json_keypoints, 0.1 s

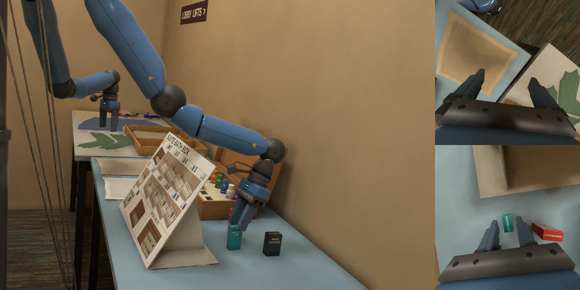R 400 -528 899, -34 10 -93, 29 96 0, 38. L 490 430 981, 0 0 -100, 0 100 0, 94. Base. Camera -420 -1286 1344, 67 72 -20, 74 -66 11
{"right": {"points": [440.4, -540.2, 1011.3, 391.1, -555.7, 899.2, 408.0, -500.3, 899.1]}, "left": {"points": [490.0, 430.1, 1101.5, 489.9, 487.1, 981.5, 489.9, 373.1, 981.5]}, "base": [0.0, 0.0, 0.000]}

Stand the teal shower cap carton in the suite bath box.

{"right": {"points": [439.8, -539.8, 1001.3, 390.6, -555.3, 889.2, 407.5, -499.9, 889.0]}, "base": [0.1, -0.2, 0.000]}
